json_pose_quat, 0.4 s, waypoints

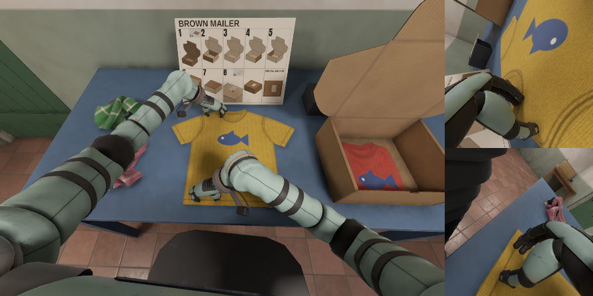R 281 76 20, 0 0 -100, -7 100 0, 39, tips 13 13 104, 18 65 106, 3 65 105. L 620 94 14, 26 1 -96, -5 100 -1, 40, tips 13 -13 105, 18 -65 105, 4 -66 105. Base. Head 6 52. Camera 124 8 566, 53 6 -85, 10 -100 -1
{"right": {"position": [0.281, 0.076, 0.020], "rotation": [0.000, 0.033, -0.999, 0.001], "gripper": 0.039, "thumb": [0.013, 0.013, 0.104], "index": [0.018, 0.065, 0.106], "middle": [0.003, 0.065, 0.105]}, "left": {"position": [0.620, 0.094, 0.014], "rotation": [0.133, -0.027, 0.991, 0.000], "gripper": 0.040, "thumb": [0.013, -0.013, 0.105], "index": [0.018, -0.065, 0.105], "middle": [0.004, -0.066, 0.105]}, "base": [0.000, 0.000, 0.000], "head": [0.099, 0.899]}

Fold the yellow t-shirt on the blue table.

{"right": {"position": [0.281, 0.076, 0.017], "rotation": [0.001, 0.032, -0.999, 0.001], "gripper": 0.040, "thumb": [0.013, 0.013, 0.105], "middle": [0.003, 0.066, 0.105]}, "left": {"position": [0.621, 0.095, 0.010], "rotation": [0.132, -0.027, 0.991, 0.003], "gripper": 0.041, "index": [0.018, -0.066, 0.105]}}
